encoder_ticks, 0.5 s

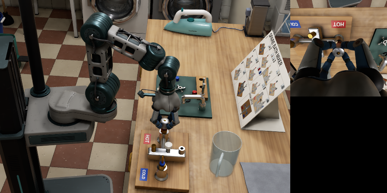R joints 19 4 -11 130 0 61 -56, 451 -154 124, 0 0 -100, 83 55 0, 31, tips 0 -25 157, 24 0 157, 0 26 157, -26 0 157. Torso joints 578. Base. Camera 187 -1316 1221, 12 77 -63, 99 -13 3
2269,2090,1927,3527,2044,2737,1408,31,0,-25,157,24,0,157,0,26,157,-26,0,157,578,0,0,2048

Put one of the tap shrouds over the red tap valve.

2269,2090,1943,3546,2042,2703,1409,16,0,-15,153,8,0,149,0,10,150,-11,0,150,578,0,0,2048
